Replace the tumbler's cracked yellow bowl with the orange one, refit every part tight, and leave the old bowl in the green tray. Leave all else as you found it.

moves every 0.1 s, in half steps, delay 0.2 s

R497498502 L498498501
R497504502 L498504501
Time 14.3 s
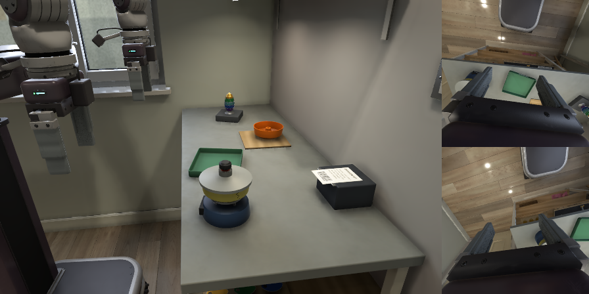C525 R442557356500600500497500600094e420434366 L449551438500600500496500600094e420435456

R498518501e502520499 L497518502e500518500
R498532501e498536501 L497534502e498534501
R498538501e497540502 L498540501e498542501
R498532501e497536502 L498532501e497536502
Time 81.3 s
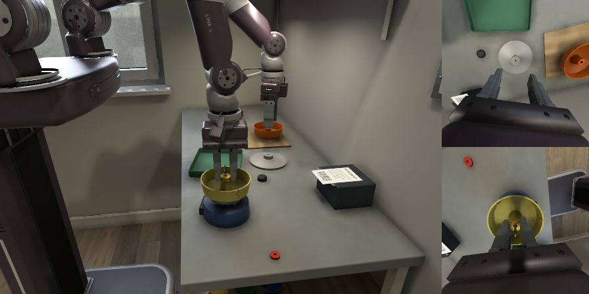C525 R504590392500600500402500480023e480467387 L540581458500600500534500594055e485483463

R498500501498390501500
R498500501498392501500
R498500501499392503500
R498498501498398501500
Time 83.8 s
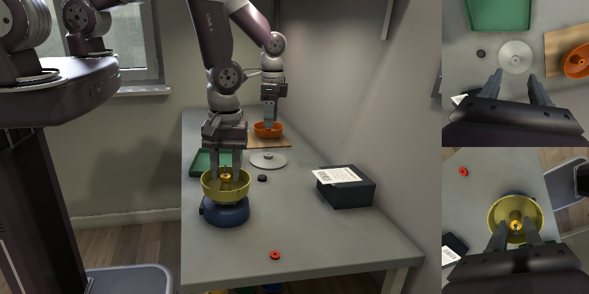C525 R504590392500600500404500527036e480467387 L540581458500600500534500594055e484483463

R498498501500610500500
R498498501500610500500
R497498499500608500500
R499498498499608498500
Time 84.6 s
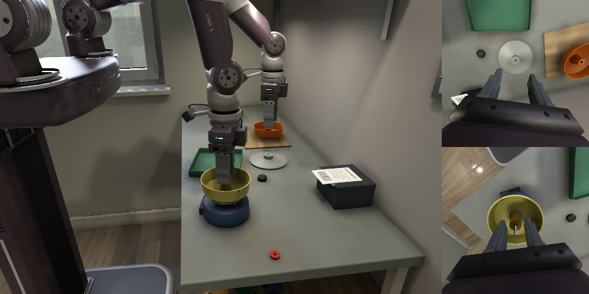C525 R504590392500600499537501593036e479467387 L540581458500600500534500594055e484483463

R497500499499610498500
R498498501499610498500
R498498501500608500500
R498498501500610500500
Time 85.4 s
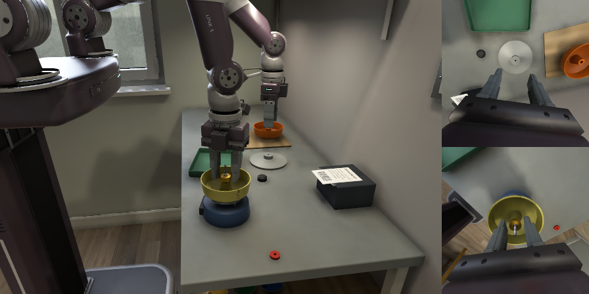C525 R504590392499600500589500455036e479468387 L540581458500600500534500594055e484483463

R500498500500562500500
hold
hold
R497498499499500498463
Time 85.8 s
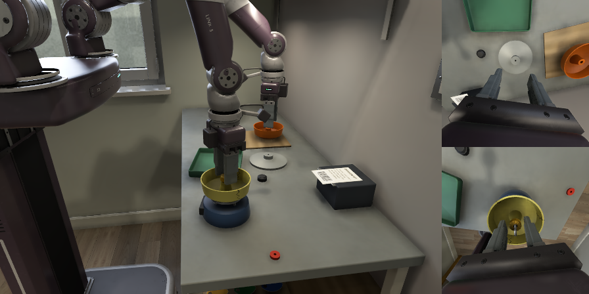C525 R504590392499600500540500408036e479468387 L540581458500600500534500594055e484483463

hold
hold
hold
hold
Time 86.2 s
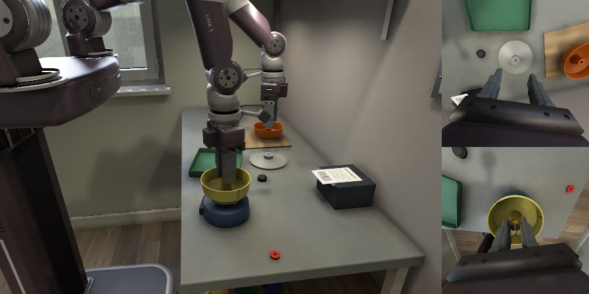C525 R504590392500600499539499408024e479468387 L540581458500600500534500594055e484483463

hold
R498498501500452500500
R498498501501406502500
R498498501501392502500
R498498501501392502500
R497498499501390502500
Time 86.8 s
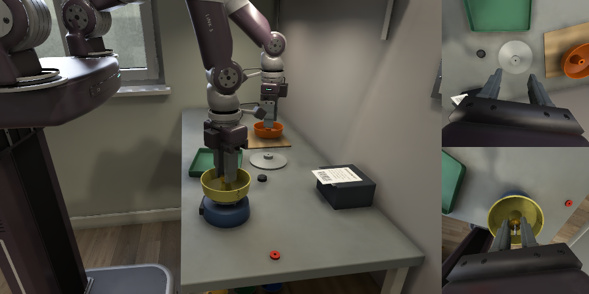C525 R504590392500600499575499434023e479467387 L540581458500600500534500594055e484483463

R497498499501390502500
R498498501501392502500
R500498500501392502500
R499498498501390502500
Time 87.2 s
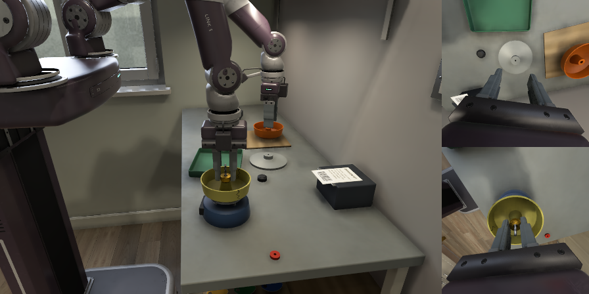C525 R504590392501600499600499501023e479467387 L540581458500600500534500594055e484483463

R497498499500388500500
R498498501500390500500
R498496501500392500500
R500496500500398500500
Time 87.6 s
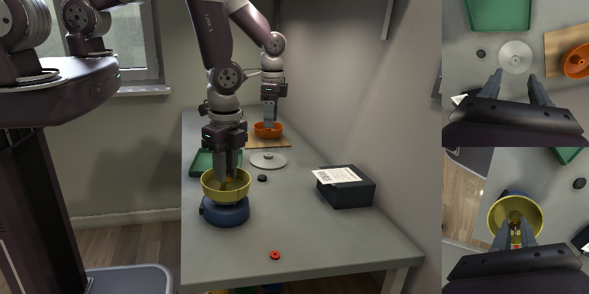C525 R504590392500600500567500575023e479467387 L540581458500600500534500594055e484483463

R500496500500412500500
R498496501500448500500
hold
hold
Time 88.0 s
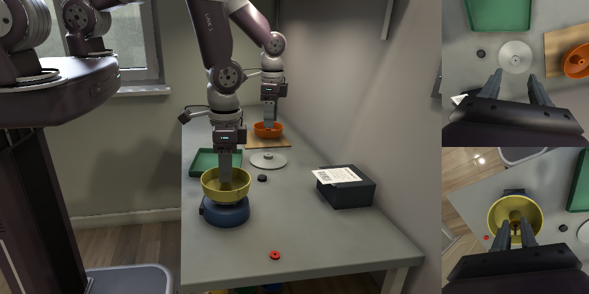C525 R504589392500600500497500600023e479467387 L540581458500600500534500594055e484483463

hold
R500480500500498500500
R500460500500494500500
R497446499500492500500
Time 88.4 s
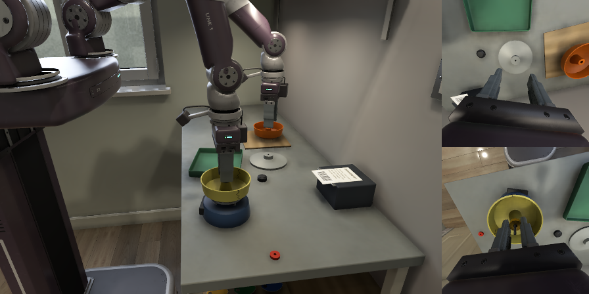C525 R504589392500600500489500599023e479467387 L540581458500600500534500594055e484483463

R501440497500492500500
R521452481500490500500
R545470463500490500500
R566486450500492500500
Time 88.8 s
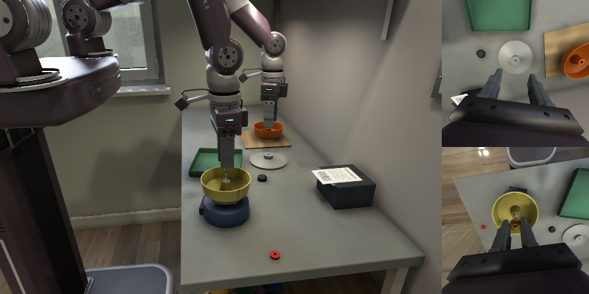C525 R505579392500600500484500599023e474459386 L540581458500600500534500594055e484483463

R575498442498492501500
R580510439497492499500
R576522441499492498500
R570538445499492498500
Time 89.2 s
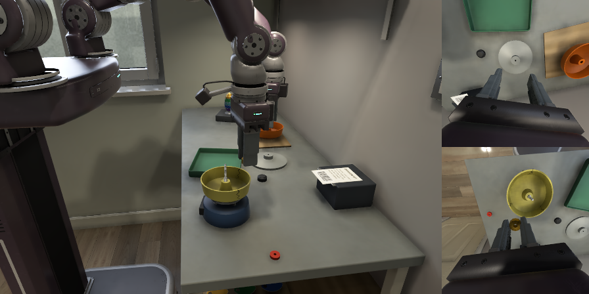C525 R520575380499600500476500597023e480463377 L540581458500600500534500594055e484483463

R565552449499490498500
R556568457500490496500
R547582465500492496500
R540588469499492498500
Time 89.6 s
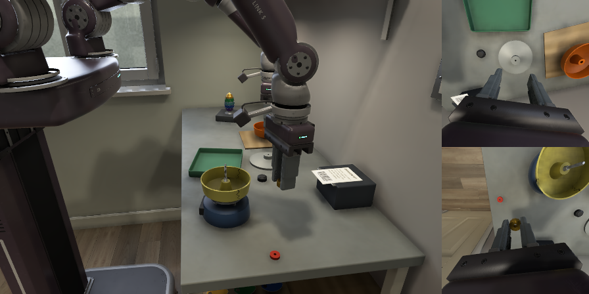C525 R536585368499600500469499595023e489479370 L540581458500600500534500594055e484483463

R536586472499492498500
R528574477498492497500
R521560484
R512542492501498497500
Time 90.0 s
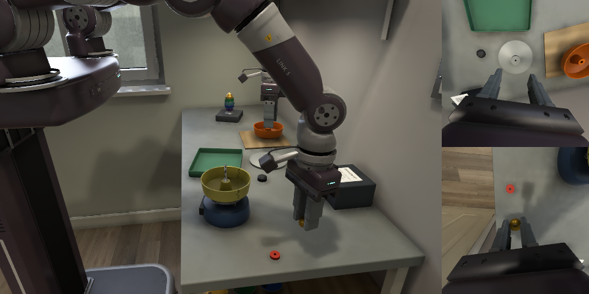C525 R544601362498600500464499593023e493497367 L540581458500600500534500594055e484483463

R503528498501498497500
R500520500
R500518500
R498512501
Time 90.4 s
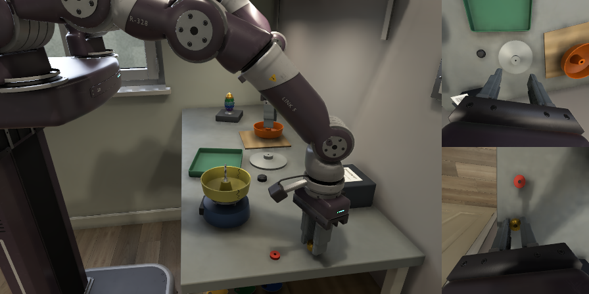C525 R547612360500600500461500592023e494510365 L540581458500600500534500594055e484483463

hold
hold
R497502502498500501524
hold
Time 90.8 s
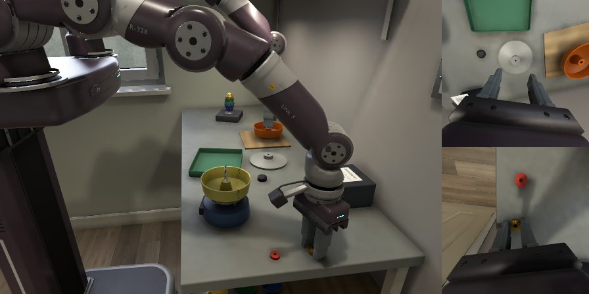C525 R548614360500600500461500592023e494513365 L540581458500600500534500594055e484483463

R497500502500500500500
hold
hold
hold
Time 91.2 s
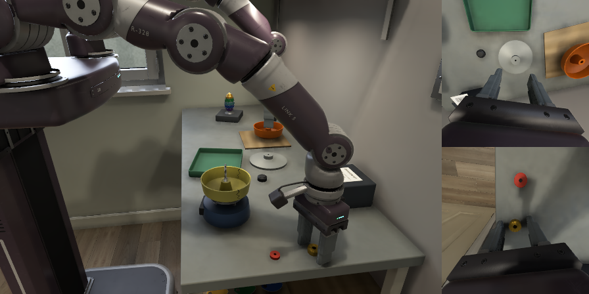C525 R548614360500600500461500592047e494513366 L540581458500600500534500594055e484483463

hold
hold
R497478499 L489496486
R497454499 L477492465
R498426501 L466486441
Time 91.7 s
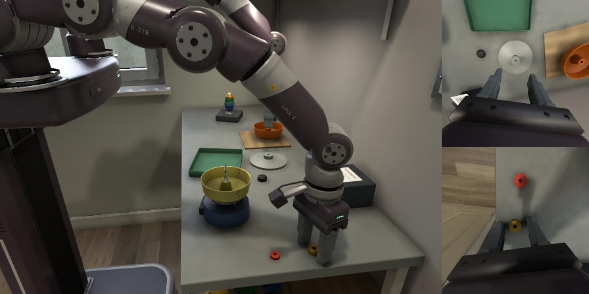C525 R547614360500600500461500592047e494511365 L540581457500600500533500594055e484482463

R498406501 L456484424
R497398502 L452482414
R498400501 L450484411
R498420501 L450486411
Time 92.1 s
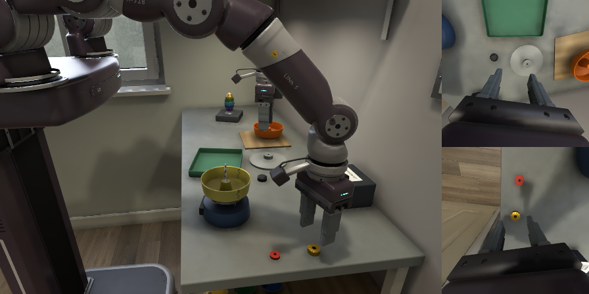C525 R548600360500600500461500592047e494498365 L534579446501600500533500594055e481477456

R498444501 L449488409498500501494
R497470502 L450488408
L447490408
L449496409
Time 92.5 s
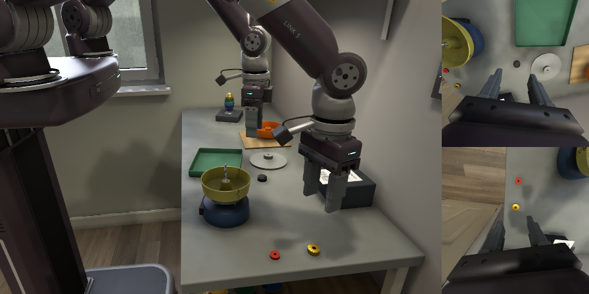C525 R548582360500600500461500592047e491484366 L521576423501600500533500594049e473471442

L449498409
R498498501 L449498414
L452498419
L463498436
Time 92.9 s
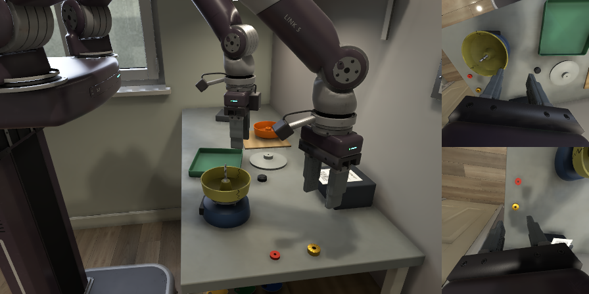C525 R547582360500600500461500592047e491484366 L510575403500600500533500594049e467471430

L475498457
L487500480
hold
L498498501
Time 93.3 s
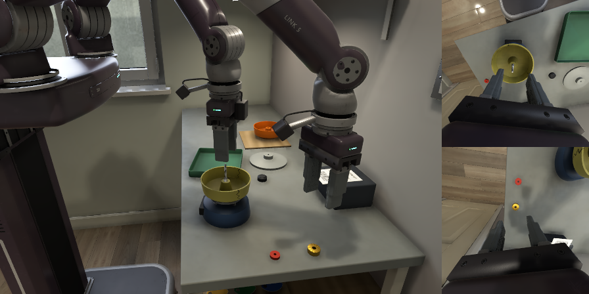C525 R547582360500600500461500592047e491484366 L503575391500600500533500594049e463472425

hold
hold
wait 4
L498514504
L498530504
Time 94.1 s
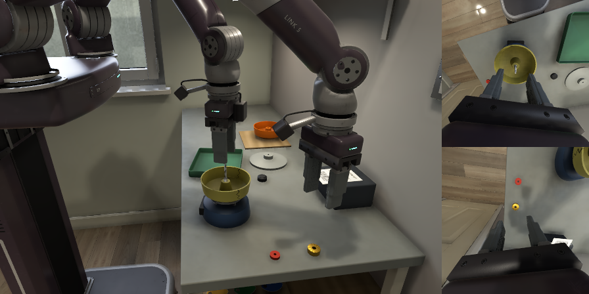C525 R547582360500600500461500592047e491484366 L503575391500600500533500594049e463472425

L498548501
L498560501
L497554502
L497540502
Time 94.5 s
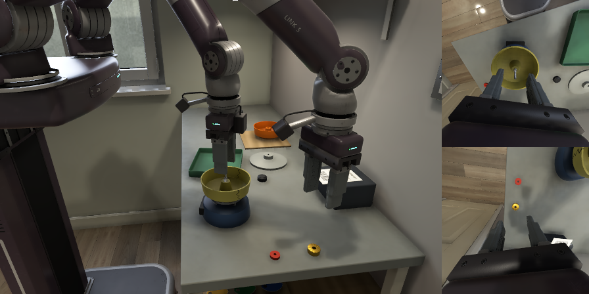C525 R547582360500600500461500592047e491484366 L503583391500600500533500594049e465477424

L497530502
L497522502
L498510501
hold
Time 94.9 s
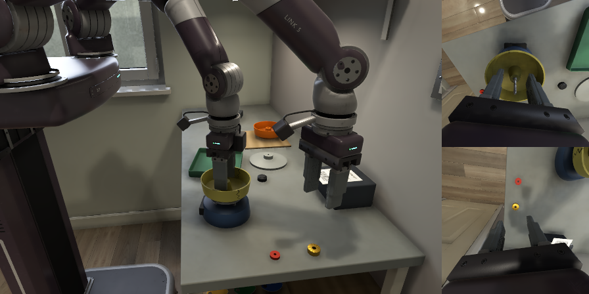C525 R547582360500600500461500592047e491484366 L503592391500600500533500594049e466485422

hold
L497498502500500500460
L497498502500500500460
L498498501500500500460
L498498501500500500490
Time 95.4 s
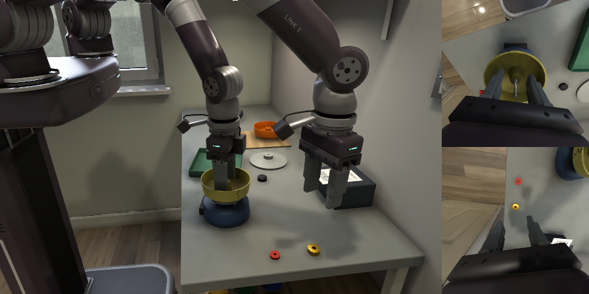C525 R547582360500600500461500592047e491484366 L503593391500600500533500594031e467486422

L498498501499500498490
L499498503499500498490
L499498503500500500500
hold
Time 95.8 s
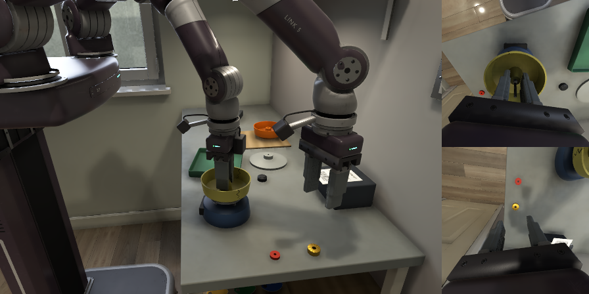C525 R547582360500600500461500592047e491484366 L503593391500600500533500594024e467486422

L498498501
hold
hold
L498480501
L498458501
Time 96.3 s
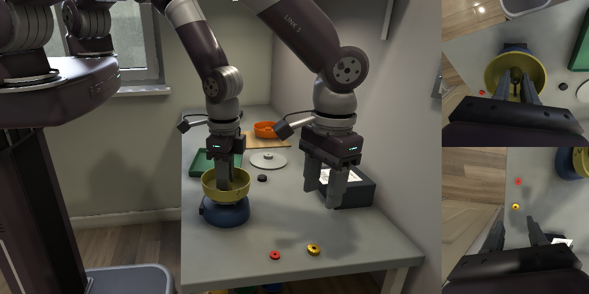C525 R547582360500600500461500592047e491484366 L503593391500600500533500594024e467486422

L498440501
L498432501
L498428501
L499430506
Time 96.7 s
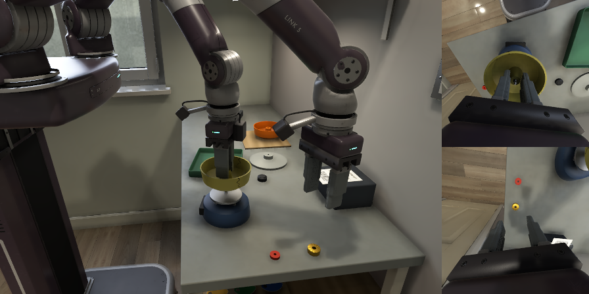C525 R547582360500600500461500592047e491484366 L503584391500600500533500594024e465480423

L497440521
L495452544
L493472574
L489492597
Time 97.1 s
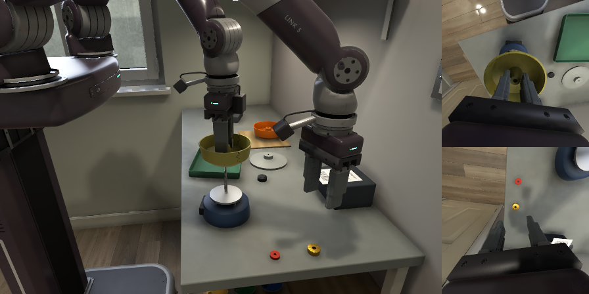C525 R547582360500600500461500592047e491484366 L502571394500600499533500594024e462469426

L487500606
L489504607
L489514607
L488526603
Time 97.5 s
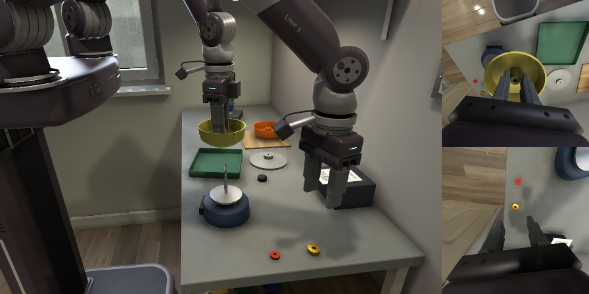C525 R547582360500600500461500592047e491484366 L501569414500600499533501594024e462460437

L488542596
L490558588
L490572580
L492578572
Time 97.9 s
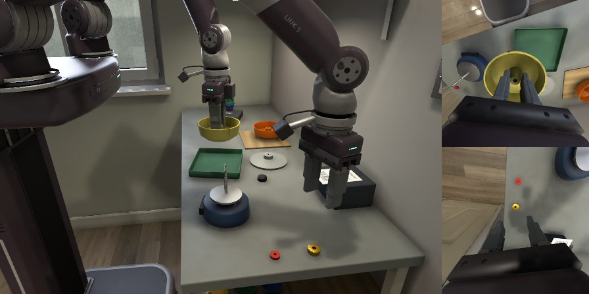C525 R547582360500600500461500592047e491484366 L499576436500600499533501594024e465459448

L493576559
L491568549
L495554532
L495542518
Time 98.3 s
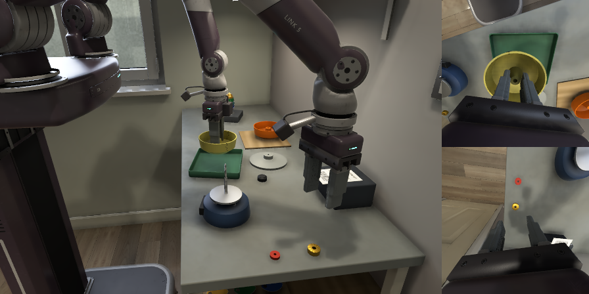C525 R548582360500600500461500592047e491484366 L498593450500600500533500594024e472470455

L497534507
L498532504
L498530501
L497528502
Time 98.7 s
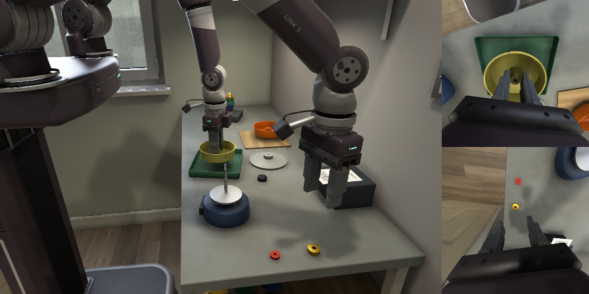C525 R547582360500600500461500592047e491484366 L498603453500600500533500594024e477480458

L498514501
L498502501
hold
hold
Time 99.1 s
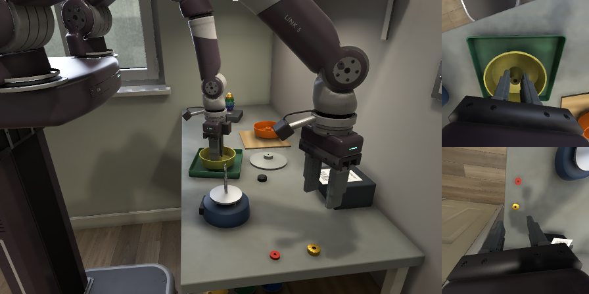C525 R547582360500600500461500592047e491484366 L498607453500600500533500594024e478484458

L498500501
L498502501
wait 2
L498502501500500500524
L498500501
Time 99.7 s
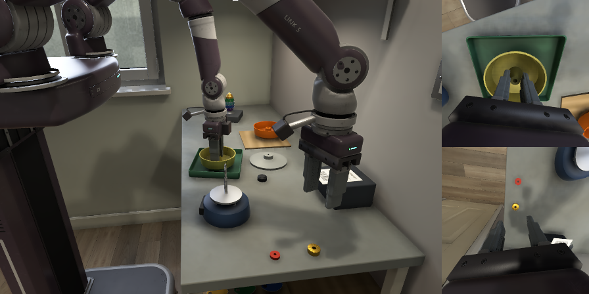C525 R547582360500600500461500592047e491484366 L498607453500600500533500594024e478484458

hold
hold
hold
hold
R498512501 L497480499500496500500
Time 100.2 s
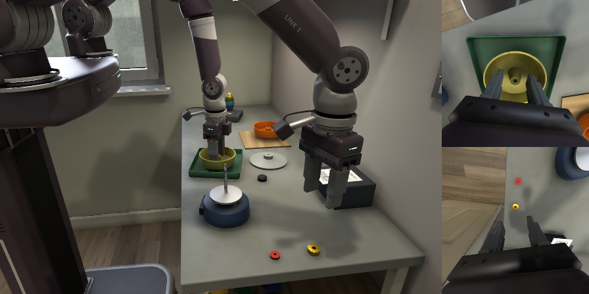C525 R547582360500600500461500592047e491484366 L498608453500600500533500594048e478484457

R498528501 L498456501500492500500
R497546499 L502432503500484500500
R497560499 L508416512499480498500
R498568501 L527426538500478496500
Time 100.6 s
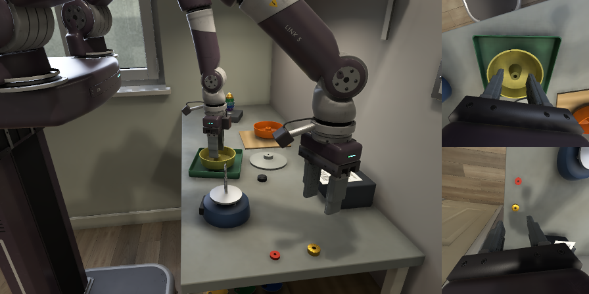C525 R548586360500600500461500592047e492486366 L498601454501600500529500596048e476480458

R498566501 L546448561498476494500
R500552500 L559474576499476491500
R500534500 L564490585501480490500
R498516501 L564498587501480490500
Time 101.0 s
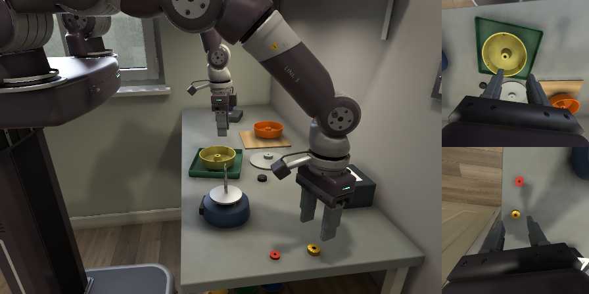C525 R547601359499600500461500592047e494499365 L506588462505600499512500599048e473468464

L564500585501480490500
L563504583502480492500
R497498499 L564504585502480492500
L564504585502480492500
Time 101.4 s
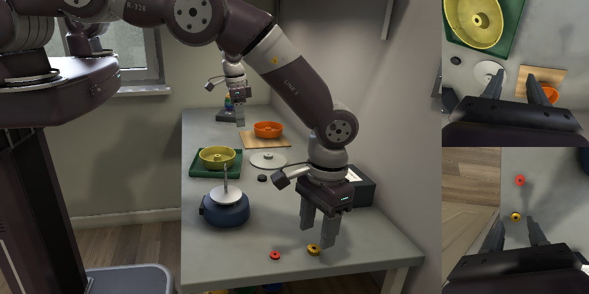C525 R548604359500600500461500592047e494503365 L520587481511599500497500600048e476472476

L564504585503480493500
L562504581503480493500
L557504577503482493500
L545502562501486494500
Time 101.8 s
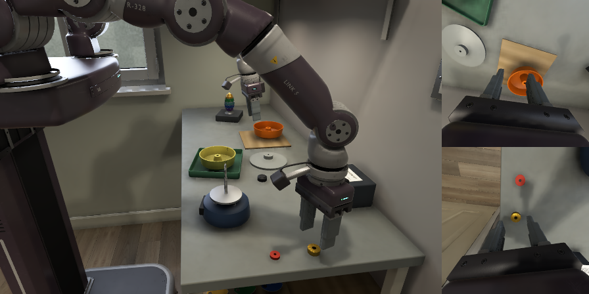C525 R548605359500600500461500592047e494503365 L535588499515599503482500598048e480480486

L532502541501490494500
L516500521502494496500
hold
hold
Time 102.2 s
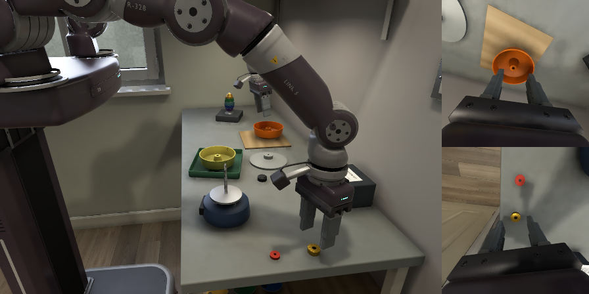C525 R548605359500600500461500592047e494503365 L544589510518598505472501596048e482489492

hold
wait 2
L498498501
R497504499 L501506497
R497518502 L505518492
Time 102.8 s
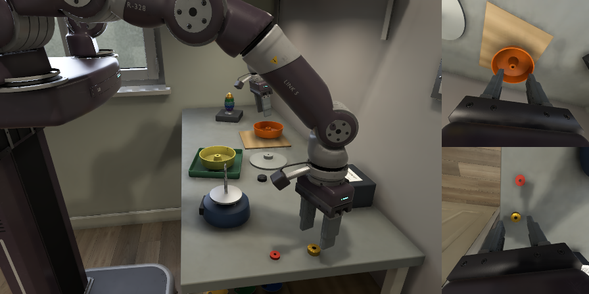C525 R548605359500600500461500592047e494503365 L545589510519598505472500596048e482489492

R498526501 L509534492e512538497
R497530499 L511552498e516554502
R497526499 L508556502
R498522501 L507546503
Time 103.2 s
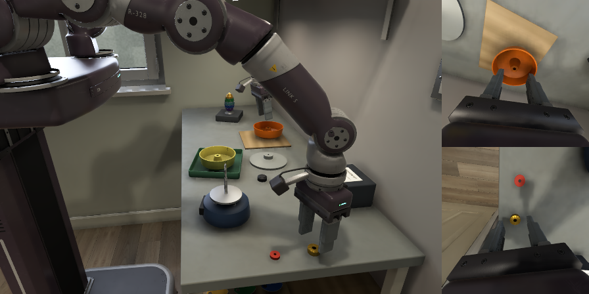C525 R548608360500600500461500592047e494507365 L546594509518598505472500596048e484494492

R497514499 L504532502
L501524502
L501514502
hold
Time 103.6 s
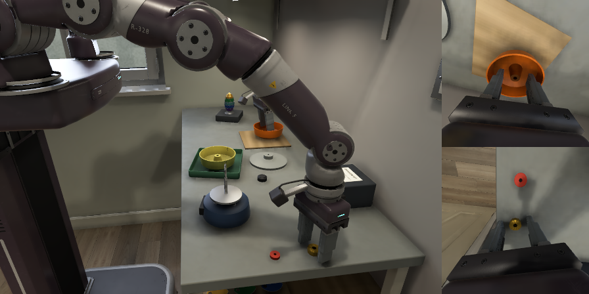C525 R548614360500600500461500592047e494512365 L548604510518598505472500596048e485505492

L497500499
hold
hold
R498498501
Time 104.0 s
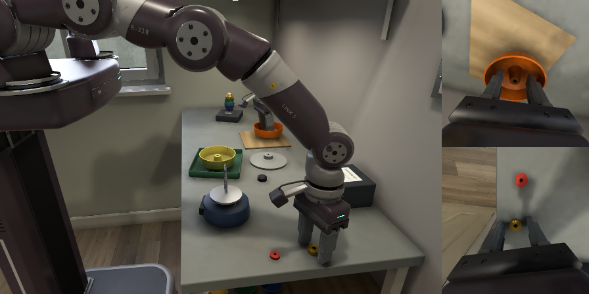C525 R548614359500600500461500592047e494512365 L549607510518598505472500596048e485508492

hold
L499496498
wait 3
R497498499500500500460 L497498499500500500460
R497498499500500500460 L497498499500500500460
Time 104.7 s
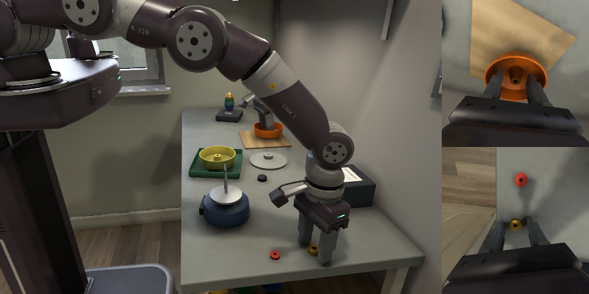C525 R548614360500600500461500592047e494513365 L549606510519598505472500596048e485508492

R497498499500500500467 L497498499500500500470
hold
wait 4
L498478501500504500500
L499452498500510500500
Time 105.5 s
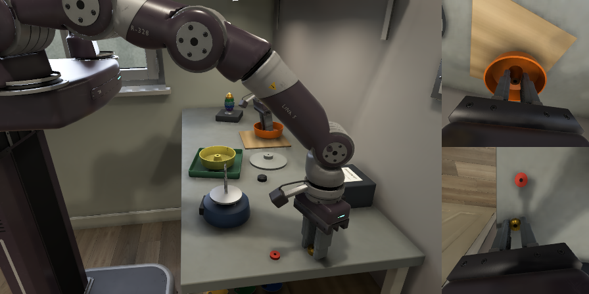C525 R548614359500600500461500592023e494513365 L549606510519598505472500596025e485508492

L496424491500516500500
L490408478500522500500
L479416449500526500500
L471434421500526500500
